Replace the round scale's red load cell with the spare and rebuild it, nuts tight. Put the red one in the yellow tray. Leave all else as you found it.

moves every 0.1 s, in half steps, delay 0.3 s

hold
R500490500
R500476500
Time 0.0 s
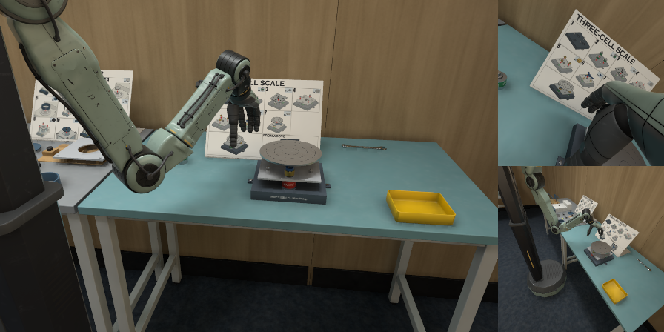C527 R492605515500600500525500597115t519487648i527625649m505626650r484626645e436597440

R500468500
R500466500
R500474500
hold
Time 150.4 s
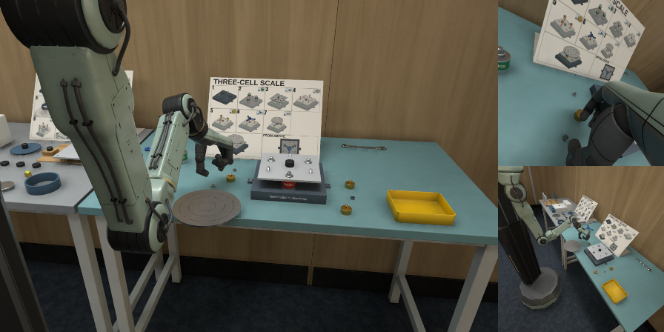C527 R472629500500600500568500574037t523521644i522597648m507558617r487549579e446608397

hold
hold
R518490497t500504501i500499500m500500499
R538480492502498499500t500508501i500495500m500495500
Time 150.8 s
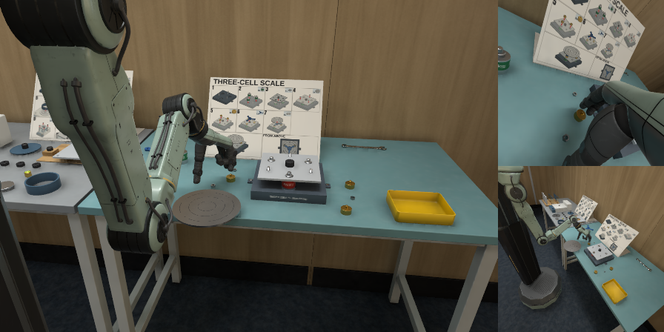C527 R472629500500600500568500574112t520490648i530622650m508619651r487549579e446608397

R550474489502496499500t500511501i500492500m500491500
R554476490500496500500t500511500i500490500m500490500
R557474491499496498500t499511500i500490500m500489500
R557476493501496497500t499511500i500490500m500489500
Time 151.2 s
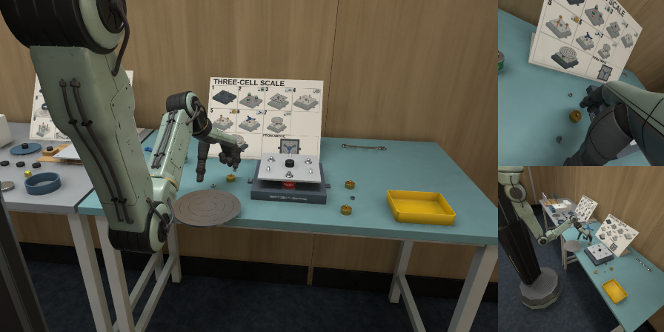C527 R476627499500600500567500574112t520491649i531622650m508623649r487549579e447608397

R555478494502496499500t500511500i500489500m500489500
R556478496502496499500t500511500i500489500m500489500
R558480499501496497500t500511500i500489500m500489500
R558482501501496497500t500510500i500489500m500489500
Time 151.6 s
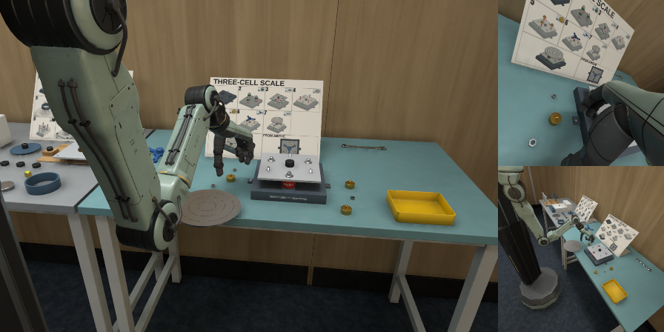C527 R489621497501600501565499576085t519505649i531609650m508610650r487549579e451607399

R558484501502496499500t500509500i500489500m500489500
R560484505502496499500t500508500i500489500m500489500
R560486507501496497500t500499500i500499500m500499500
R561486509501496497500t500504500i500498500m500498500r500500498
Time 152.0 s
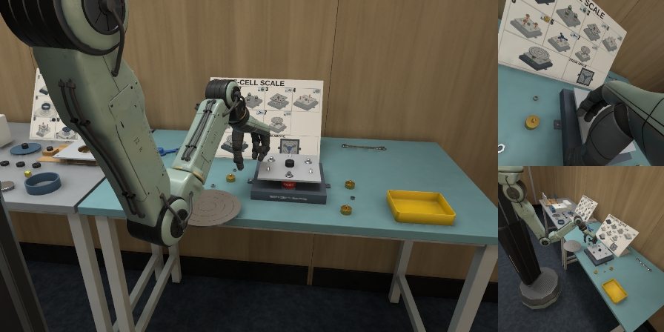C527 R500618496501600502562498578062t519517649i531597650m508598650r487549579e456606402

R559490509502496499500t500500499i500498500m500498500r500500501
R558492512502496499500t500504500i500495500m500495500r500500501
R557492514501496497500i500499500m500499500r500500501
R558494516t500506500i500499500m500499500r500500498
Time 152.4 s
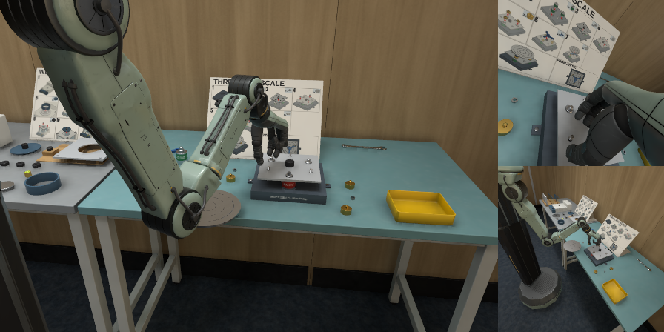C527 R513614498502600503559497580046t519523649i531588650m508589650r487549579e462603406

R553496516502498499500t500501500m500499500r500499500
R543498516502498499500t500502500i500498500r500499500
R525498510t500499500i500499500r500500501
hold
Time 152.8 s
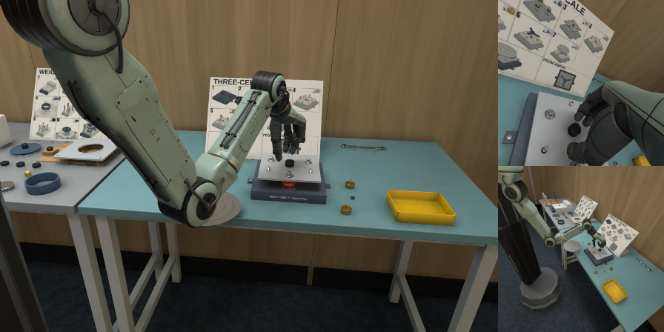C527 R526612500503600503557496582040t519526649i531585650m508586650r487549580e470600411

R499500498
hold
hold
hold
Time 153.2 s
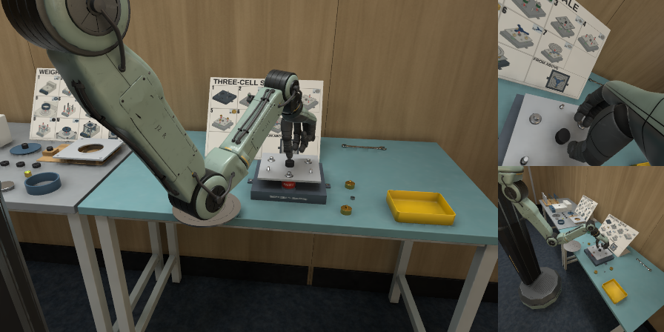C527 R534612503503600504556495583037t519528649i531584650m508584650r487548580e474597413

R500502500
R498502501
hold
hold
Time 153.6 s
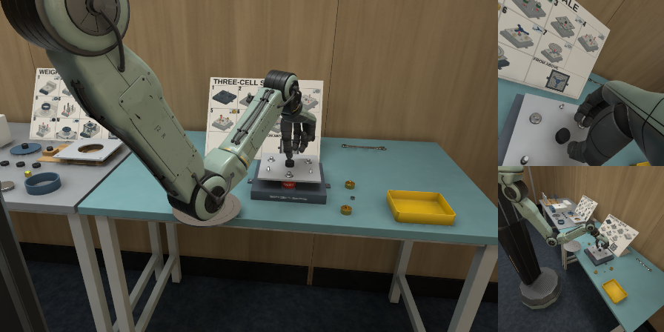C527 R534612503503600504556495583037t519528649i531584650m508584650r487548580e473598413

hold
R491512505
R485524510
R486532508
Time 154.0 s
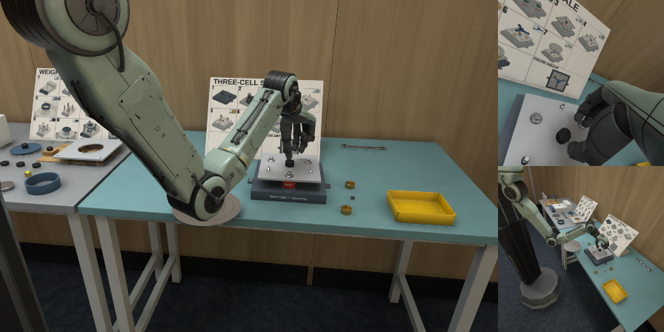C527 R534612503503600504556495583037t519528649i531584650m508584650r487548580e473598413

R495534504t500501500i500499500m500499500
R500530500t500505500i500495500m500495500
R501522497
Rt500504500i500495500m500495500
